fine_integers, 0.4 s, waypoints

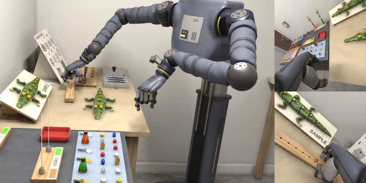R 473 -467 44, 3 -2 -100, 89 -45 4, 12, tips 17 28 106, 17 66 108, 6 43 74, -10 41 66, -21 39 59. L 420 100 103, 0 0 -100, -100 0 0, 34, tips 15 -13 124, 15 -80 125, 6 -43 74, -10 -41 66, -21 -39 60. Base. Camera 1177 1020 527, -58 -76 -29, -81 59 9
47322,-46720,4369,26493,16326,298,1169,1749,2791,10644,1739,6593,10810,631,4327,7420,-985,4051,6608,-2137,3945,5928,42032,9955,10334,22233,-22182,-28,3398,1526,-1272,12415,1510,-8021,12548,632,-4318,7392,-984,-4059,6619,-2109,-3905,5952,0,0,0

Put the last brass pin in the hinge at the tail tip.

48147,-46842,1802,26414,16414,304,1225,1734,2766,10670,1731,6596,10803,624,4354,7381,-996,4042,6549,-2077,3946,5855,42043,9961,10316,22232,-22182,-26,3396,1496,-1247,12414,1466,-8040,12540,633,-4369,7340,-986,-4057,6567,-2154,-3868,5904,2,-1,0
